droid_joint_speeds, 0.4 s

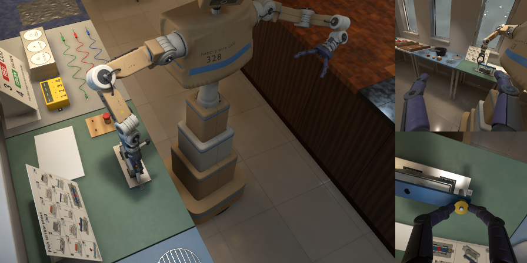R joints -14 99 -34 108 -42 -5 101, 182 -549 142, 0 0 -100, 100 4 0, 21, tips 0 -19 145, 0 19 146. L joints 16 63 8 96 -79 51 137, 348 300 449, 17 -97 -14, -96 -20 19, 126, tips 0 75 146, 0 -74 147. Torso joints 722. Base. Camera 1051 -881 1528, -49 38 -78, 59 81 3

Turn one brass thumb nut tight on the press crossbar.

[0.04, 0.01, -0.04, 0.00, 0.01, 0.02, 0.34, 0.95, 0.000, 0.000, 0.000, 0.000, 0.000, 0.000, 0.00, 0.00, 0.00, 0.00, 0.00, 0.00, 0.00, 0.00, 0.000, 0.000, 0.000, 0.000, 0.000, 0.000, 0.000, 0.000, 0.000, 0.000]
